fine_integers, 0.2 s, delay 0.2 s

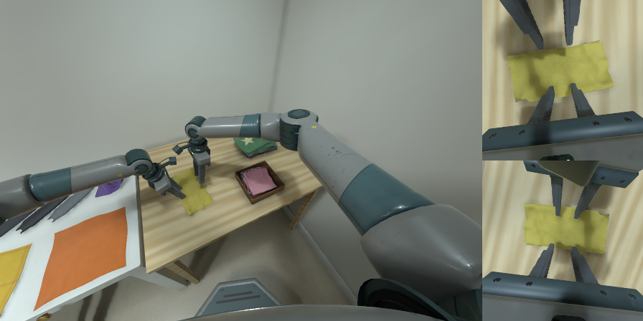R 608 134 68, -8 16 -98, 89 45 0, 42. L 563 224 23, 12 -25 -96, -89 -45 0, 40. Base. Camera 136 -7 664, 68 -8 -73, -11 -99 0
60813,13365,6759,-15647,-25447,-1381,4204,56323,22360,2326,25293,-15616,3591,3991,0,0,0

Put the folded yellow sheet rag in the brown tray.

60825,13384,6742,-15625,-25468,-1346,4204,56327,22316,2077,25355,-15508,3623,3991,-14,10,-3
